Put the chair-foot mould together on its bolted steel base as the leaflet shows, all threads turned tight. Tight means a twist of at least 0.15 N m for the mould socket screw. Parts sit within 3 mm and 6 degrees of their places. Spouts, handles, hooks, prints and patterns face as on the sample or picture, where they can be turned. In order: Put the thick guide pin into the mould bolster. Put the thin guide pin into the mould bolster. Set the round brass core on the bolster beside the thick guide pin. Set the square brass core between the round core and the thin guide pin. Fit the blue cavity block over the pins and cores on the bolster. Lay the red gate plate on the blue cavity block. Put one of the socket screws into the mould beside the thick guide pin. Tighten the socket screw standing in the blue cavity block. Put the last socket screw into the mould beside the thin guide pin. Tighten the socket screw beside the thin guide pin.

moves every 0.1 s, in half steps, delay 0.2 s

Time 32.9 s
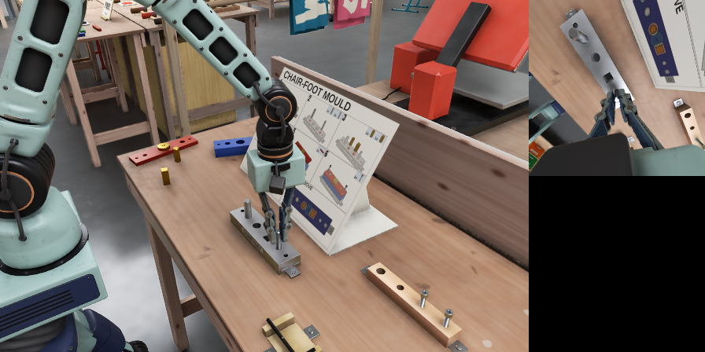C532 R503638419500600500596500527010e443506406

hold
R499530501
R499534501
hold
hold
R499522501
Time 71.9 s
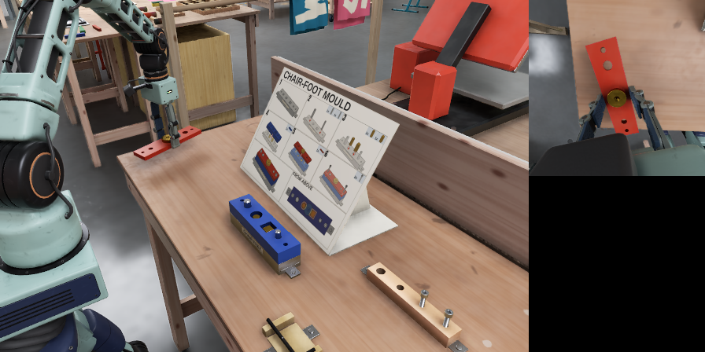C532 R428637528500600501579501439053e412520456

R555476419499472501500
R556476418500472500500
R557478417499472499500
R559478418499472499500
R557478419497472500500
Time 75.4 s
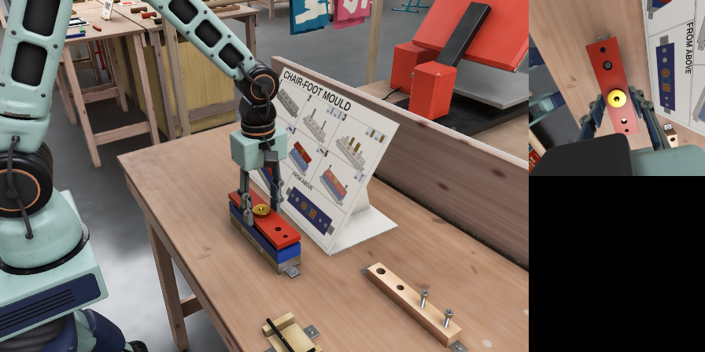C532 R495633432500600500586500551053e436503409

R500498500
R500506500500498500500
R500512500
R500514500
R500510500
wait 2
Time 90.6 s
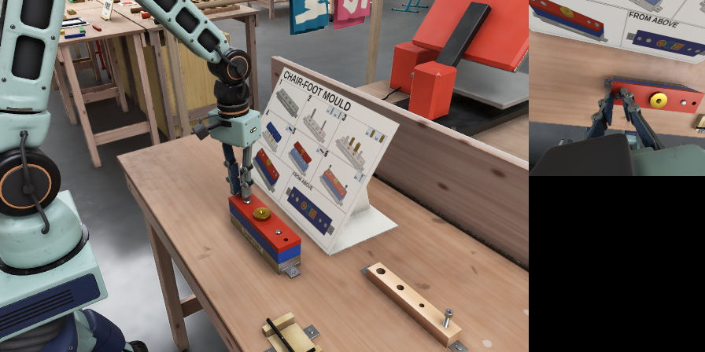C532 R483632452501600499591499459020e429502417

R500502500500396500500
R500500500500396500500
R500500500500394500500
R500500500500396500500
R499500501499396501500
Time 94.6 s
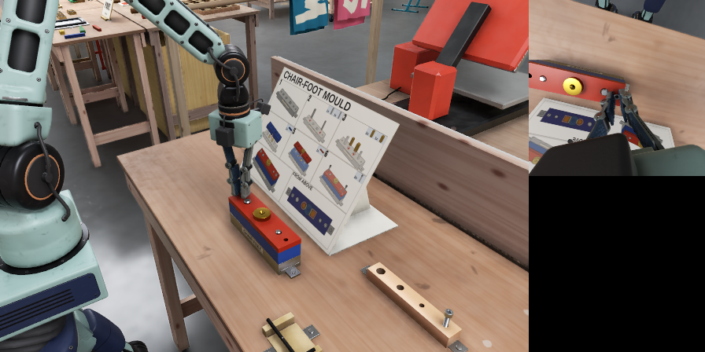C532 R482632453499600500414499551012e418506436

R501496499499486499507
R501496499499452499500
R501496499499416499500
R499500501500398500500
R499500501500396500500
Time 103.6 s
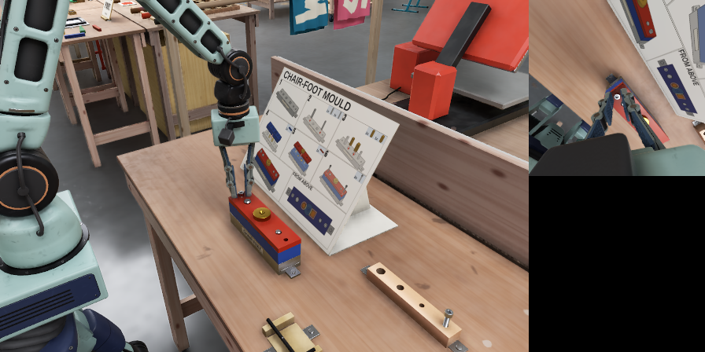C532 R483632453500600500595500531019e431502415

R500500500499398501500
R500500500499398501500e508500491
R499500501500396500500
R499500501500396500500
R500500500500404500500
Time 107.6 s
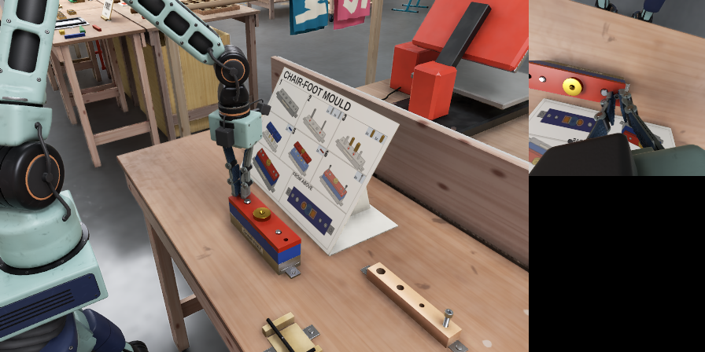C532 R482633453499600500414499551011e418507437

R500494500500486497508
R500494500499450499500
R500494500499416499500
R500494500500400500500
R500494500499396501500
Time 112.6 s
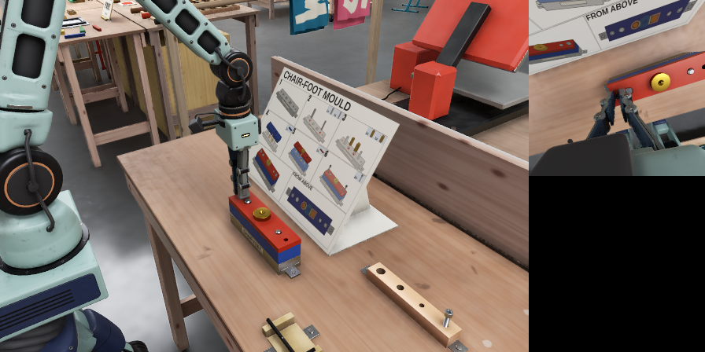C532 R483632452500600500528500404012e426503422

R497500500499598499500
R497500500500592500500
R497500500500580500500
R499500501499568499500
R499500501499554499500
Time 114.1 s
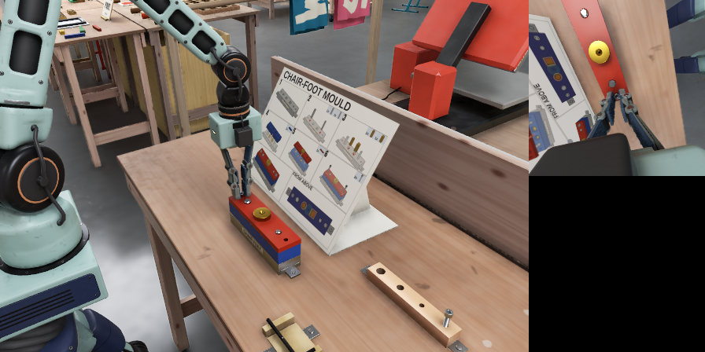C532 R483633452500600500407500463012e422505430

R500498500500536497500
R500498500500538497500
R500498500500538497500
R500498500500536497500
R500498500500536497500
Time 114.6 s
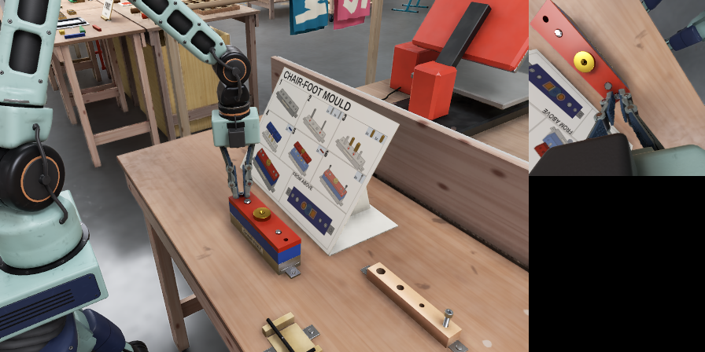C532 R483633452499600500400499494012e420505432

R500498500500538497500
R500498500500538497500
R500498500500536497500
R500498500500536497500
R500498500500538497500
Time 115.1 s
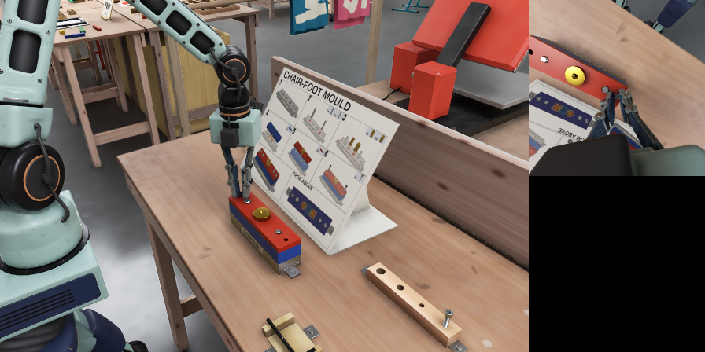C532 R482633453499600500405499533012e419506435

R500498500501538496500e483504515
R500498500501536496500
R500498500498536496500
R500498500497538497500
R501498499499538499500
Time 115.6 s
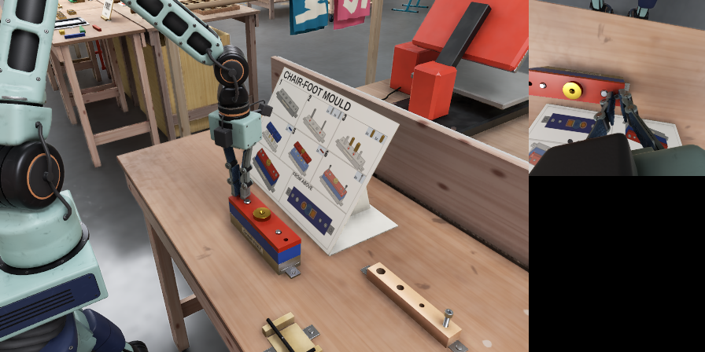C532 R482633453500600500423499564012e416508439

R501498499500536497500
R501498499498536496500
R501498499499536499500
R501498499499536499500
R501498499499538499500
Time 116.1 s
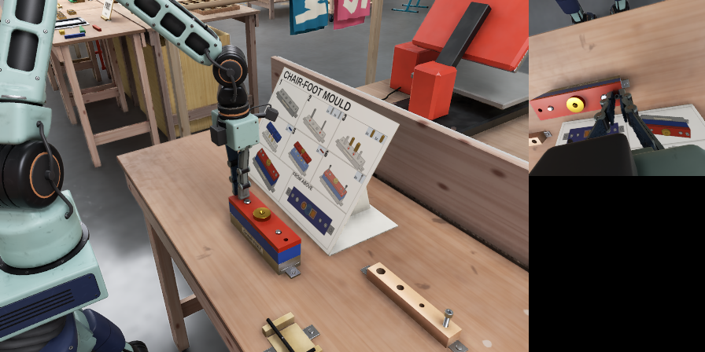C532 R482633453500600501450499587012e414509442

R501498499499538499500e478518532
R501496499497536497500e469530547
R501496499497534497500e469534550
R501496499499520499500
R501496499497506497500
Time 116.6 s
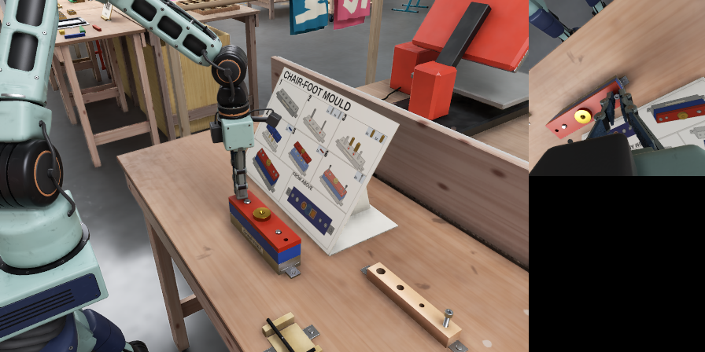C532 R482633453499600501483499599012e409515451

hold
R503496497499500499500
hold
hold
R503494497499496499510e492506509
R503492497499486499507e488510513
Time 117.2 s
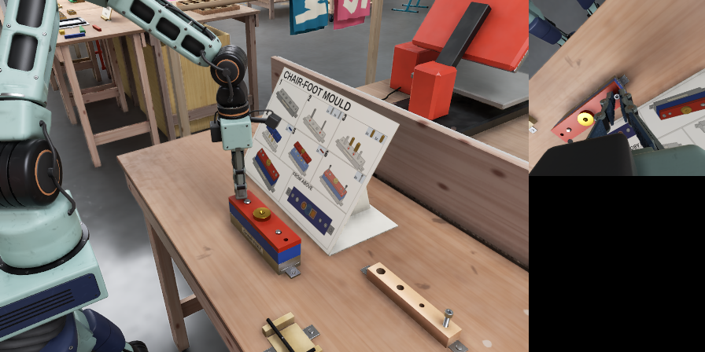C532 R482633453500600500486500599012e409516452

R503492497499452499500e494500500
R497500500499418501500
R497502500497402503500
R500502500499398501500e526468453
R500500500500398500500
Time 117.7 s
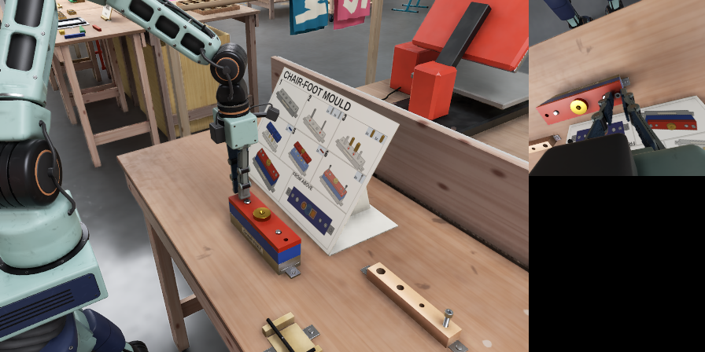C532 R483632452500600500437500578019e410513449

R500500500499398501500
R499500501499400501500
R500500503499400501500
R499500499499400501500
R500500500499400501500
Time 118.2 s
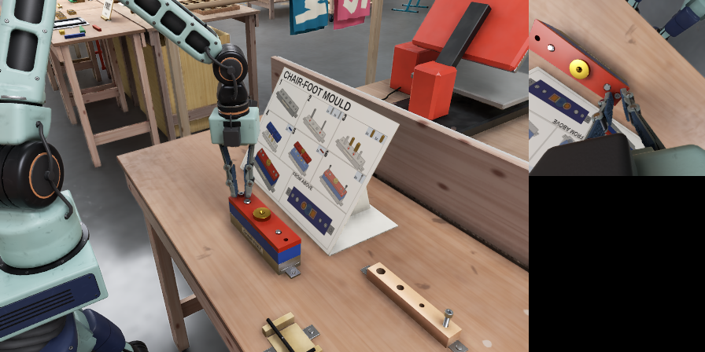C532 R483632453500600499400500492019e416507438

R500500500500398503500
R500500500500398503500
R500500500500400500500
R499500501500400500500
R500500500499400501500
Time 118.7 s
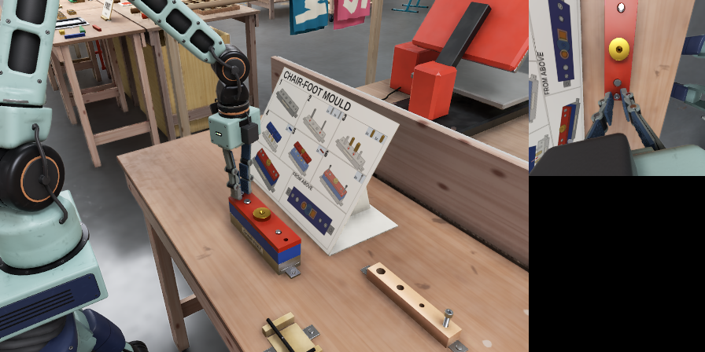C532 R483632452501600500450500413019e421504430

R500502500499406501500e511498488
R500500500499438501500
R500502500500476500500
hold
hold
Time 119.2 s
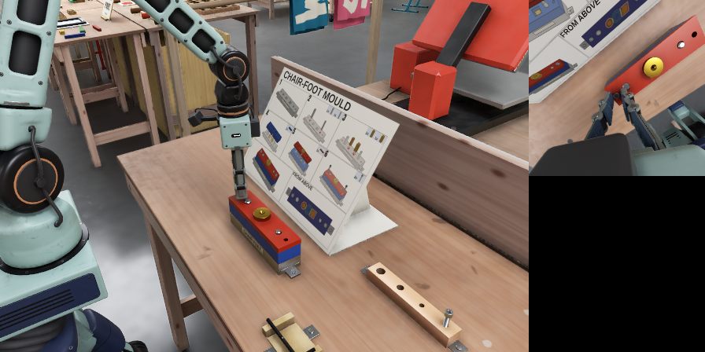C532 R483632452501600499513499401019e423503427

hold
R500500500500500503481
hold
R500500500500500500500
R500500500
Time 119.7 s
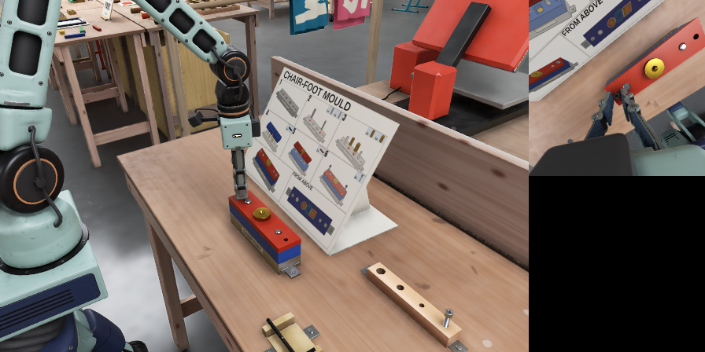C532 R483632452500600500514500401014e423504427

hold
hold
hold
hold
hold
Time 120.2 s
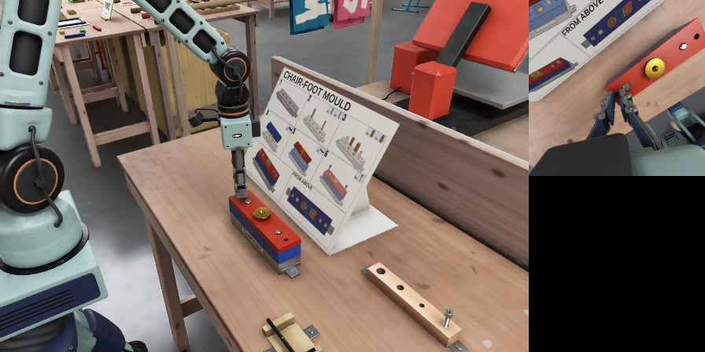C532 R483632453500600500514500401012e423503427

hold
R500500500500518500500
R500500500500534500500
R500500500500538500500
R501500499501538499500
R501500499501538499500
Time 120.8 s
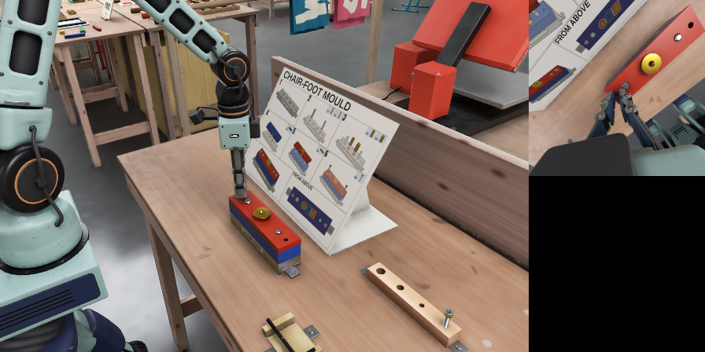C532 R483632453500600500494500400012e423504428

R501500499501540499500
R501500499501540499500
R501498499501538499500
R501498499500538497500
R501498499500538497500
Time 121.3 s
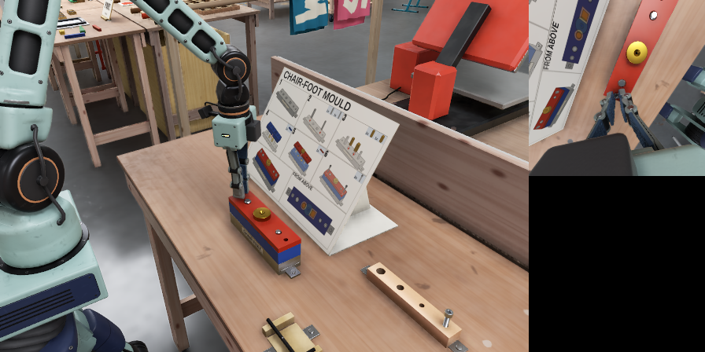C532 R483632453500600500458500409012e421504430

R501498499501540499500
R501498499501540499500
R501498499501538499500
R501498499500538497500
R501498499500538497500
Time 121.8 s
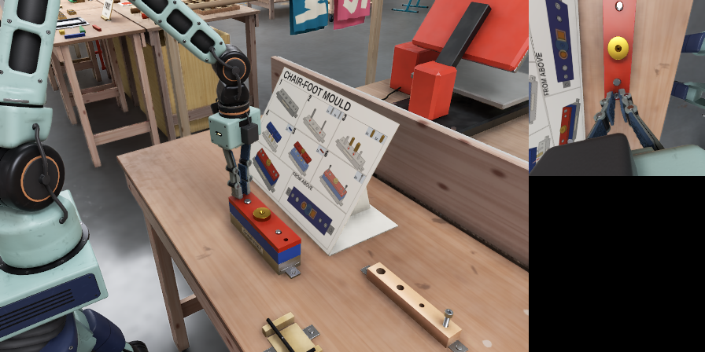C532 R483632453500600500427499431012e420505432

R501498499500538497500
R500498497500538497500
R500498497500538497500
R500498497500530497500
R500500500500488500500
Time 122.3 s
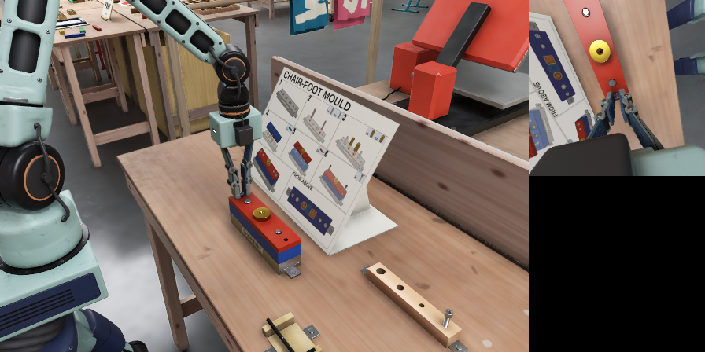C532 R483632453499600499408499461012e419506435

hold
hold
hold
hold
R500500500500524500500
R500498500500544500500
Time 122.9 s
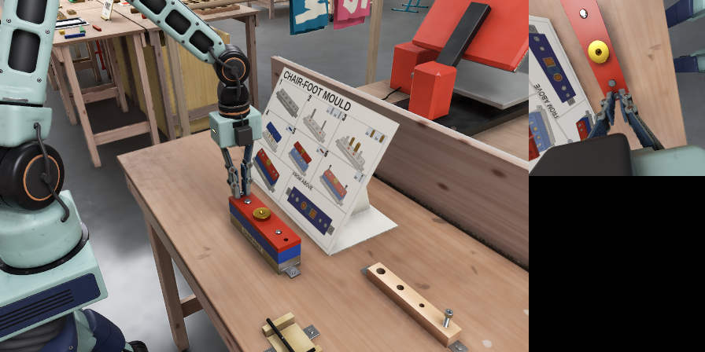C532 R483632453500600499410499457012e419506435

R500498500500534500500
hold
hold
hold
hold
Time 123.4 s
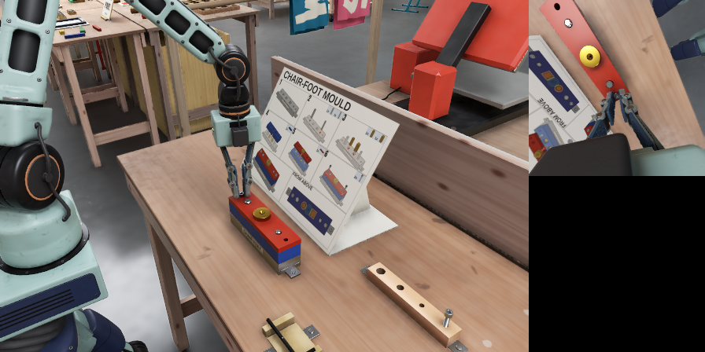C532 R483632453499600499403499476012e418507436

hold
hold
hold
R499496499500502500510
R499496499500502500509
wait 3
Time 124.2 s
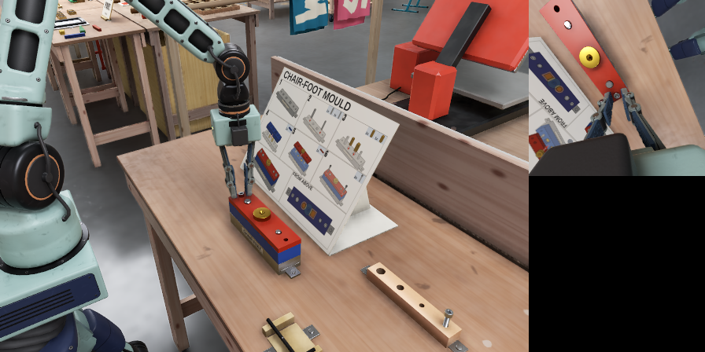C532 R482632453499600500403499477021e418506436

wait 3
R500502500
hold
R500502500
hold
hold
R504480498500496500508
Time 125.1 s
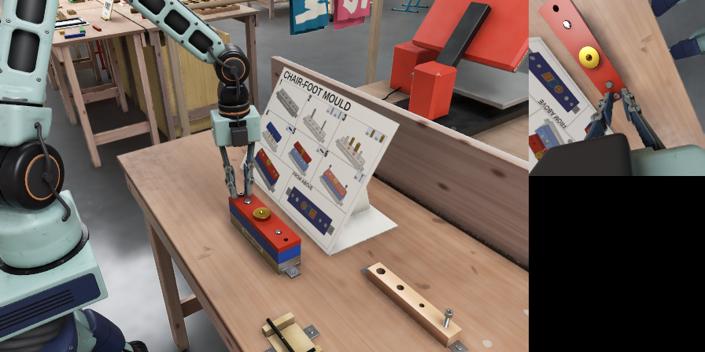C532 R482632453499600499403499477021e418506436

R508460494500488500500
R522452480500478500500
R537456464500470500500
R550464453500466500500
R558474445499464501500
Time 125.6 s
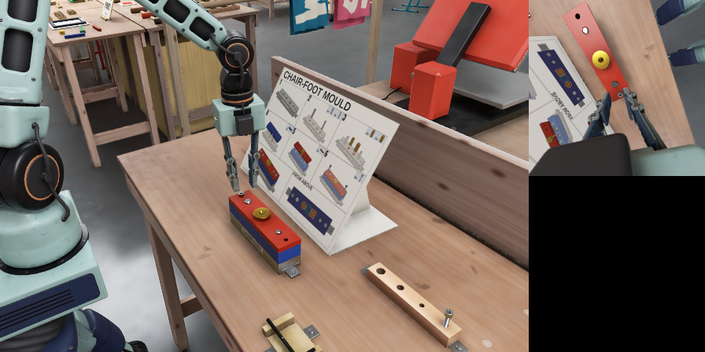C532 R487623448500600500407500462029e418503430

R564482442499464501500
R566488439500464500500
R565492438500464500500
R565492438500464500500
R566494439500464500500
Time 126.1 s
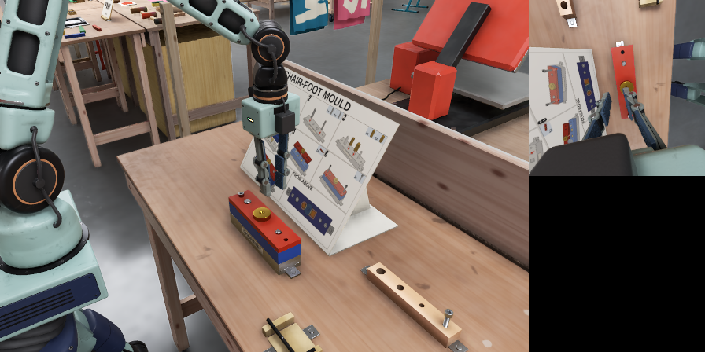C532 R504618432499600500426499433029e429505426

R566496439500464500500e551520493
R564498439500464500500e552522492
R564498442500462500500
R564500442500462500500
R562502440500464500500
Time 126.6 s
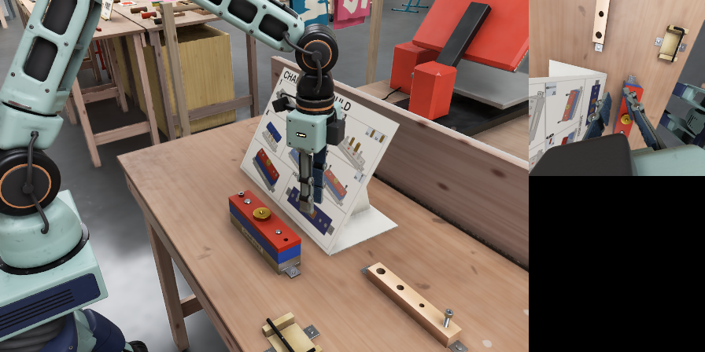C532 R523616415499600500454499411029e444511423

R562504440501464499500
R564506442501464499500
R565506440499464499500
R565508440499464499500
R564510439501464499500
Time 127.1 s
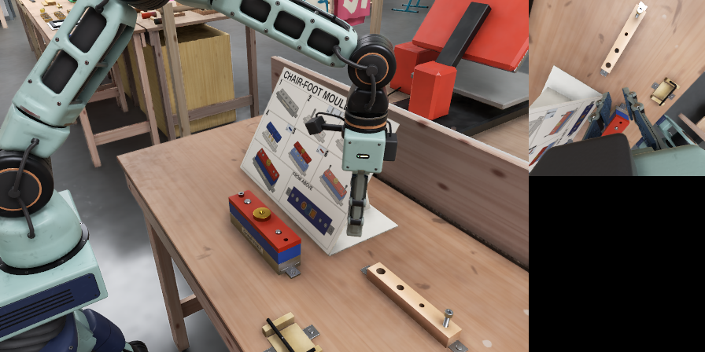C532 R540617399499600500487500401029e460520414

R565512438501464499500
R566514439501464499500
R565516440500464500500
R562520440499466499500
R561526445500466497500
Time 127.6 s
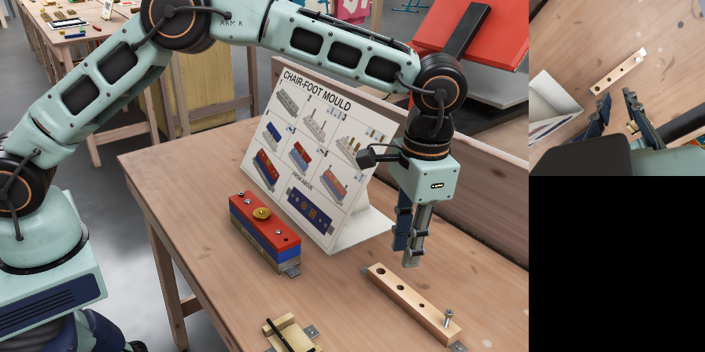C532 R558621382499600500521500402029e476535401

R553536453501466499500
R541544462501468499500
R528540477500476497500
R512530490500484497500
R504516498
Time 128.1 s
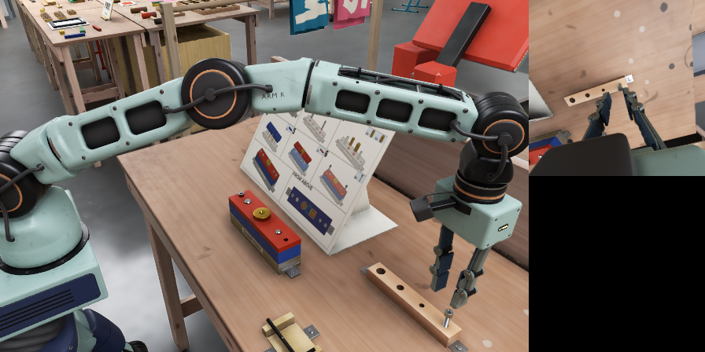C532 R571630370499600500549501413029e486556388

hold
hold
hold
hold
hold
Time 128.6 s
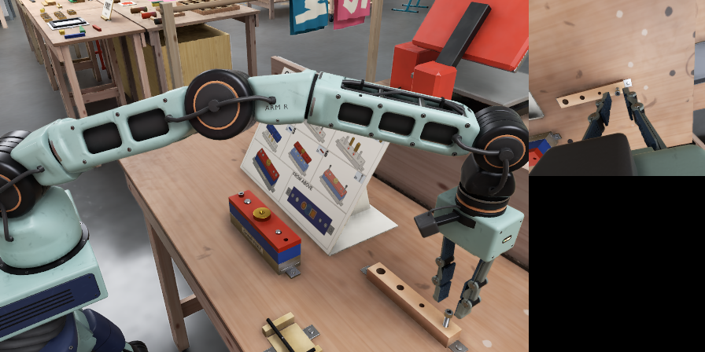C532 R571632370500600500552500414029e486556388

R499512499
R499522499
R499524499
R499518499
R500510500
hold
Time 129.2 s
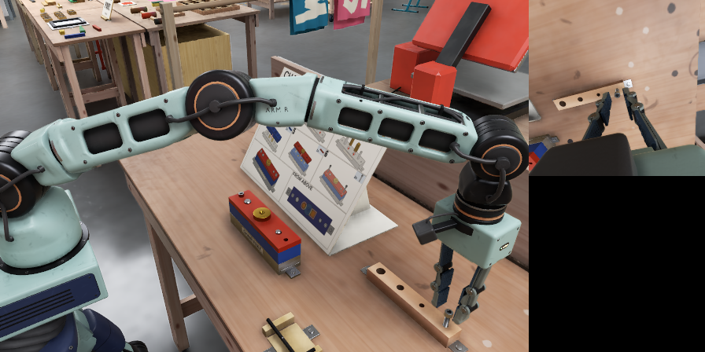C532 R571636370500600500552500414029e486557388

R500500500
R499500499500500500471
hold
R500500500
hold
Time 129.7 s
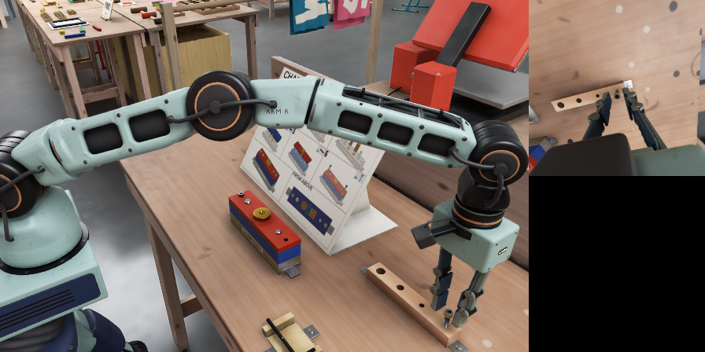C532 R571637370500600500552500414027e486557388

hold
hold
hold
hold
hold
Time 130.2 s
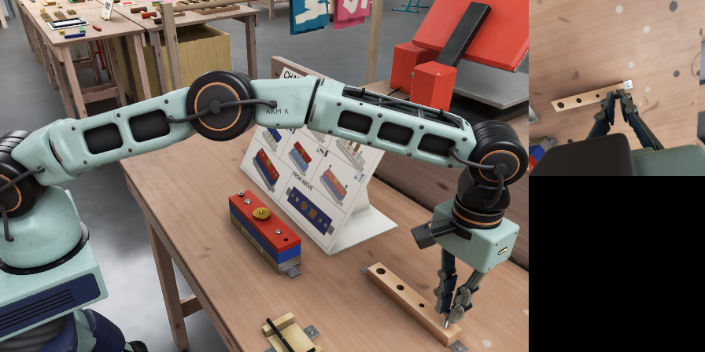C532 R571637370500600500552500414012e486557388

hold
R500480500
R499460501500498500500
R490440507500486500500
R476432516499474501500e479444522
R457436528499466501500e464418538
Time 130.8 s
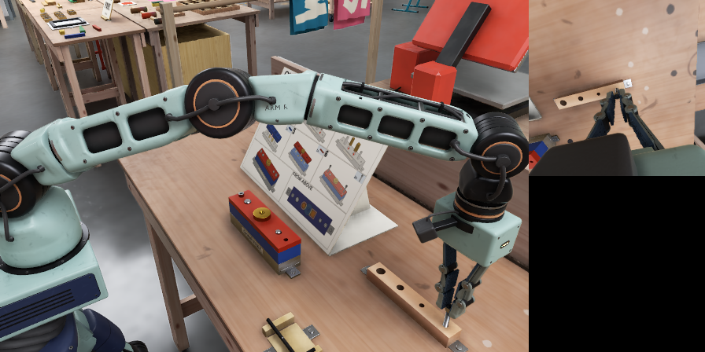C532 R571631370500600500553500415012e485553389

R444446538500464500500
R435458543500464500500
R430466547500462503500
R428474547500462503500
R428478550500462503500
